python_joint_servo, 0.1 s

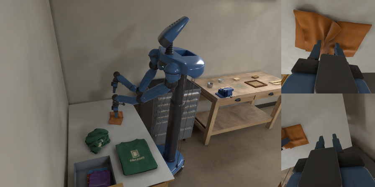R joints 33 18 107 0 -114 -27, 477 -474 192, 16 -10 -98, -10 -99 9, 30. L joints -44 42 39 0 -81 35, 494 -191 40, 0 0 -100, -16 -99 0, 46. Torso joints 748. Base. Camera 669 1450 1206, -23 -85 -48, -97 25 3
right.servo_j([0.576, 0.322, 1.860, -0.001, -1.991, -0.479])
right.gripper.move(0.030)
left.servo_j([-0.776, 0.741, 0.673, 0.002, -1.414, 0.611])
left.gripper.move(0.046)
torso.move(0.748)
base.move(0.000, 0.000, 0.000)

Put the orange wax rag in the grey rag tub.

left.servo_j([-0.776, 0.750, 0.648, 0.002, -1.398, 0.611])
